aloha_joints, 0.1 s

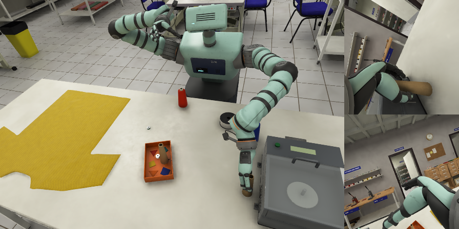R joints 149 83 -70 130 -143 86 -59, 484 -79 1240, 59 76 -27, 80 -54 26, 81, tips 13 -10 103, 18 89 104, 3 90 105. L joints 121 54 -102 63 -127 64 -157, 790 273 887, 13 34 -93, -99 3 -12, 38, tips 12 -14 104, 20 -64 105, 5 -65 105. Torso joints 92. Camera 1198 223 1563, -67 -31 -68, -33 94 -11
[2.108, 0.948, -1.788, 1.103, -2.216, 1.110, -2.738, 0.47, 0.012, -0.014, 0.104, 0.020, -0.064, 0.105, 0.005, -0.065, 0.105, 2.602, 1.444, -1.217, 2.274, -2.503, 1.502, -1.032, 1.00, 0.013, -0.010, 0.103, 0.018, 0.089, 0.104, 0.003, 0.090, 0.105, 0.092]

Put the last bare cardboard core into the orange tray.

[2.108, 0.948, -1.788, 1.103, -2.215, 1.110, -2.738, 0.21, 0.012, -0.026, 0.104, 0.020, -0.052, 0.105, 0.005, -0.053, 0.105, 2.602, 1.444, -1.217, 2.274, -2.503, 1.502, -1.032, 1.00, 0.013, -0.010, 0.103, 0.018, 0.089, 0.104, 0.003, 0.090, 0.105, 0.092]
